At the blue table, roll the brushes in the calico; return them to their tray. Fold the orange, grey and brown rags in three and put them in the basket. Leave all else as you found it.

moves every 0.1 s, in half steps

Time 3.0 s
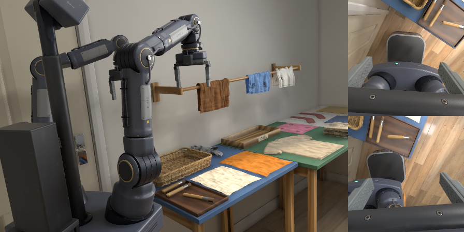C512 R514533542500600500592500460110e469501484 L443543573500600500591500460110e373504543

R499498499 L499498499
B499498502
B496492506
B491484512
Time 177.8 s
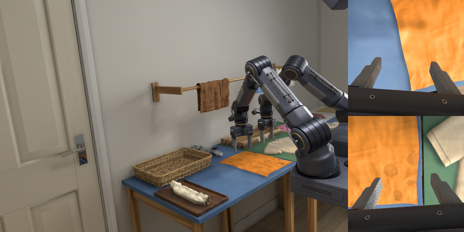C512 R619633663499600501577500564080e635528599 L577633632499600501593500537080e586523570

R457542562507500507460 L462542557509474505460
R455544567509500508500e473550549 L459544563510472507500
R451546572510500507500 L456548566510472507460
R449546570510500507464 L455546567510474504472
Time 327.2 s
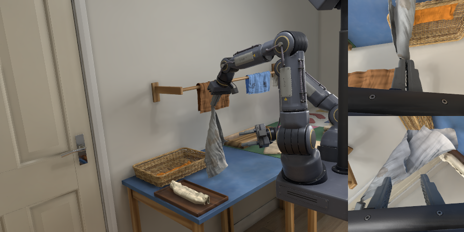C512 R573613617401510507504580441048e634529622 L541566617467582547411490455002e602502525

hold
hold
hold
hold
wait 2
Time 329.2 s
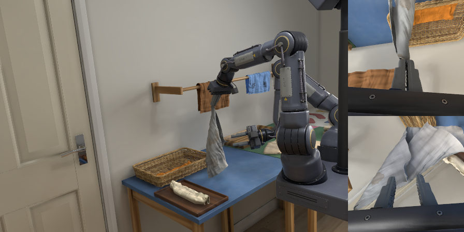C512 R561614617401510507504580441034e630531620 L541566617467582547411490455002e602502525

R459502499
R467502499
R484500499
R496498499
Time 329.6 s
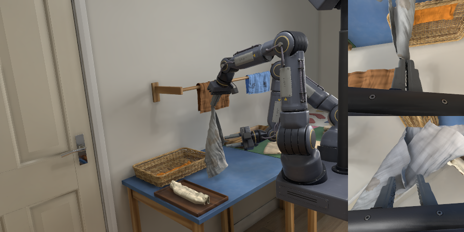C512 R553614617401510507504580441034e628532618 L541566617467582547411490455002e602502525

hold
hold
R501500499501500501497
R501500499501500501497
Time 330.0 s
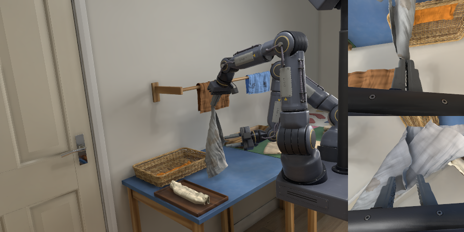C512 R553615617401510507504581441034e628532618 L541566617467582547411490455002e602502525

hold
R503498500500500500497
hold
R501498499500500500497
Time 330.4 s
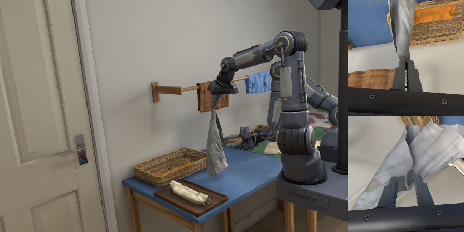C512 R553614617401510507504581441028e627532618 L541566617467582547411490455002e602502525

hold
R501498499500500500497
hold
R501498499500500500497
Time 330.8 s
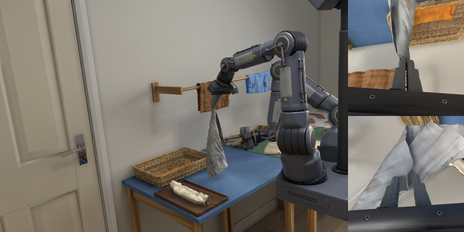C512 R553614617401510507504581441019e628532618 L541566617467582547411490455002e602502525

hold
R501498499499500501497
hold
R501500499500500500497
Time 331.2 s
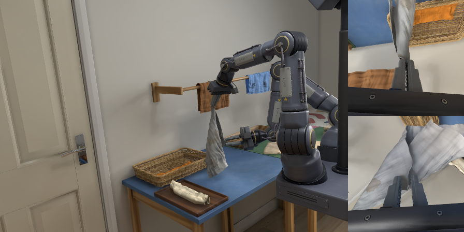C512 R553614617401510507503580440013e628532619 L541566617467582547411490455002e602502525

hold
R501498499500500500497
hold
R501498499500500500497
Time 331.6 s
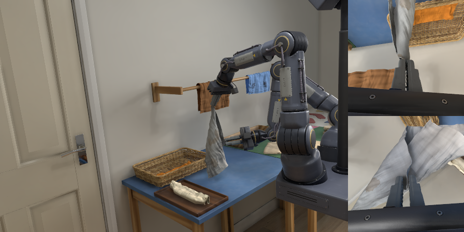C512 R553614617401510507504580441003e628532618 L541566617467582547411490455002e602502525

hold
R501498499500500500497
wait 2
R501500499500500500506
hold
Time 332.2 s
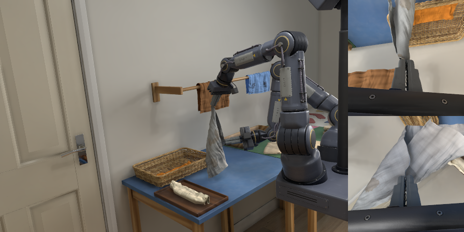C512 R553614617401510507504580440002e628532618 L541566617467582547411490455002e602502525

hold
hold
hold
hold
R514490511497498494505 L503500500496508502497e499500507
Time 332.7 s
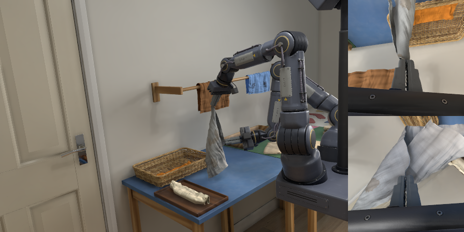C512 R553614617401510507504580440002e628532618 L541566617468582547411490456002e602502525

R529482522493496490500 L504500501493516502500e500502511
R542476532491496486500 L509500503492524503500e499502513
R543474533488494483500 L510502504493528504505e496502510
R546470536487494482500 L510502504493530504500
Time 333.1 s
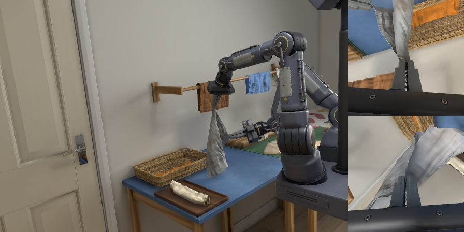C512 R561609624402521502515574435002e640524620 L542567618474584547405486473001e602502527

R546470536487494482500 L510502504492530503500
R545468537488494480500 L509502505490530504500
R542468537490496479500 L510502507492530506500
R543466539488496478500 L513502507493530504500
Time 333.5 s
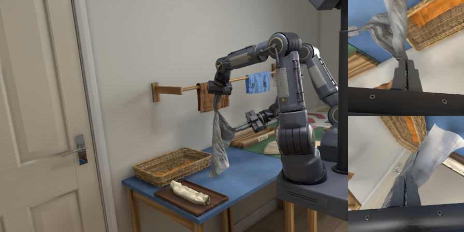C512 R570603632406535497527566430002e658515619 L544568620481587546402482495002e598502528

R542464540490496476500 L511502505493530504500
R541462544491498475500 L510504507494532506500
R539460546492500473500 L511506508494534506500e475502506
R536460543494500472500 L514506508493532504500e476504508
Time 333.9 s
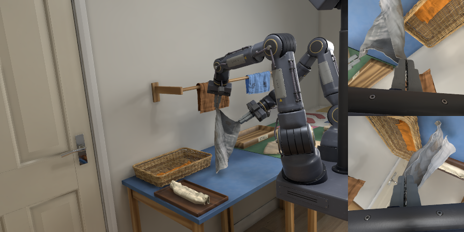C512 R579595642414551493538555426002e673509615 L546569622489588545404478519002e594502529

R533460540494500472500 L514504508493532504500e483504512
R531462538494500472500 L513504510494530506500
R526462533494500472500 L513504510494530506500
R523460531495502473500 L513506510493532507500
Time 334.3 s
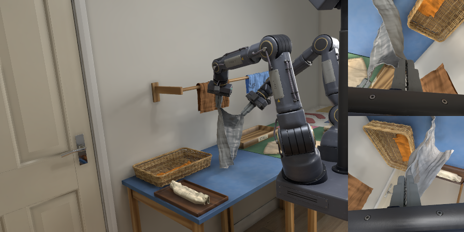C512 R584587650426566491548544424002e676507609 L549570624495590543412476540002e591503531

R520458528497502472500 L514506511493532507500
R519458526497502472500 L516506510493532507500
R519460526497502472500 L514504511494530506500
R519460524497502475500 L514506511494530506500
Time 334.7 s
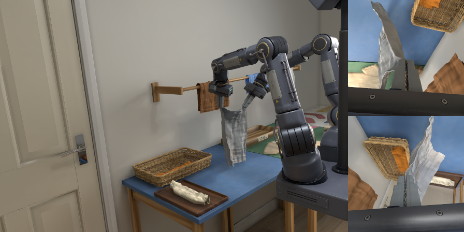C512 R588578656440579491555532423002e673506606 L552571627500592539424474560002e589504535

R515466519498502479500 L514504511496526504500
R512470517498502482500 L513504507496522504500
R509476511500500486500 L509502505497518503500
R506486506500500492500
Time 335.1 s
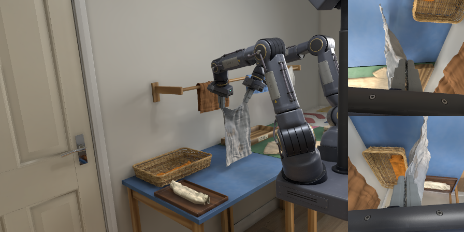C512 R591573660450586491557525422002e669506606 L554572629503593536435475572002e588506538

hold
R500498497
L503498497
hold
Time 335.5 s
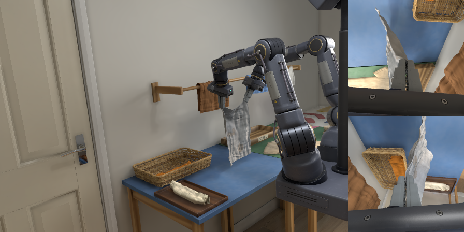C512 R590573660450586490557524422002e668506606 L554572629503593536435475572002e588506538

hold
hold
hold
hold
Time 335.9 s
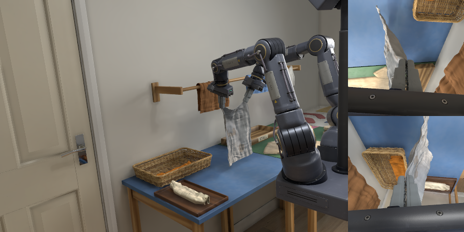C512 R590573660450586490557524422002e668506606 L554572629503593536435475572002e588506538

hold
hold
hold
hold
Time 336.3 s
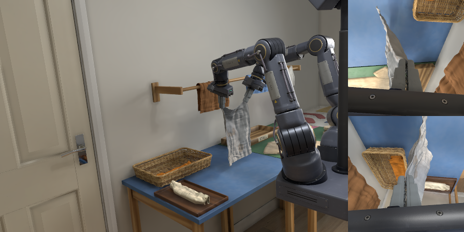C512 R590573660450586490557524422002e668506606 L554572629503593536435475571002e588506538

hold
hold
hold
hold
hold
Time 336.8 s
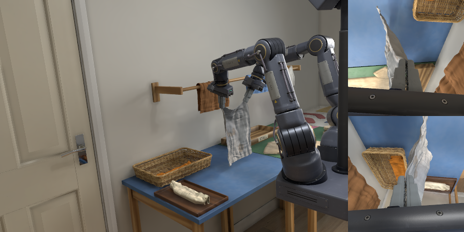C512 R590573660450586490557524422002e668506606 L554572629503593536435475571002e588506538

hold
hold
R512498487498500496500 L508498486496502499500
R524500475496498490500 L518498473493502496500
R530500465494496489500 L527498463490502493500
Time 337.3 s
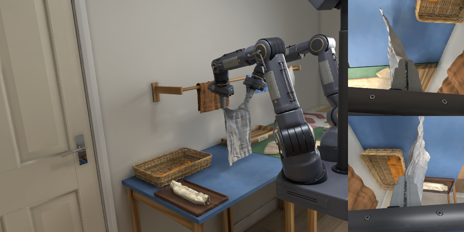C512 R593573658453588489558522422002e670506605 L556572626505594534435477573002e588505537

R536500460493496487500 L533500457490502490500
R541500454490498487500 L537500450490502490500
R546500447488498489500 L543502444489502492500
R551500438490496490500 L550502437487502490500
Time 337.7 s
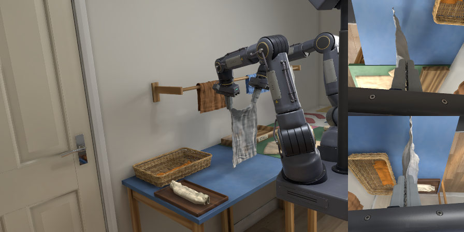C512 R601573648461590483561512422002e676504602 L563573617511596527435487575002e589503530

R555502434490496490500 L552502434487502490500
R557502432487496490500 L554502430488502489500
R554502435487496490500 L551502432489502492500
R547502442490496490500 L547502440489502492500
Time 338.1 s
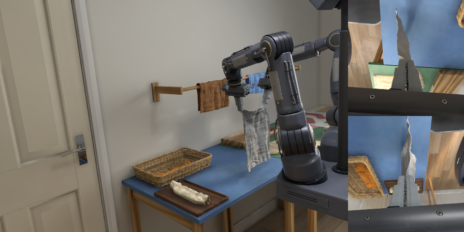C512 R612574635467591474564501423002e688504598 L574573603518597519435497576002e588502519

R543504450491498492500 L541504448490502493500
R536506457493498493500 L534504455491502492500
R530506463493498496500 L530506463493502493500
R525506468494498494500 L523506470494502494500
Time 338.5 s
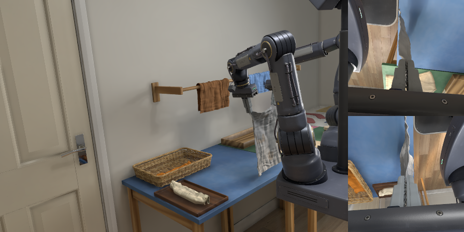C512 R620575626472591469565494424002e696505597 L581575594523596512436506577002e587502512

R523508473494498494500 L522508471494502494500
R519508477496498496500 L518508476496500496500
R514506483497498497500 L515506481497500497500
R508502489 L508502489
